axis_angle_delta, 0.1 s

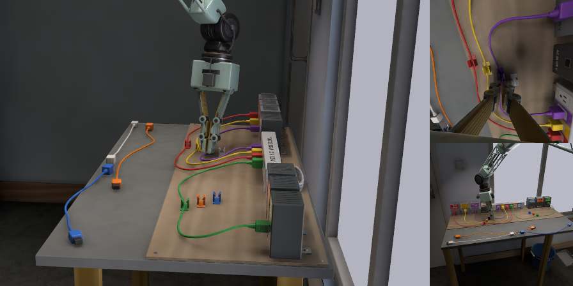R 727 585 835, -6 -20 -98, 96 -29 0, 3. Base. Camera 820 -1160 1330, -4 96 -27, 100 5 3

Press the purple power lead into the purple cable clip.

position: -0.1 0.1 0.0; gripper: 2.6
base: 0.0 0.0 0.0
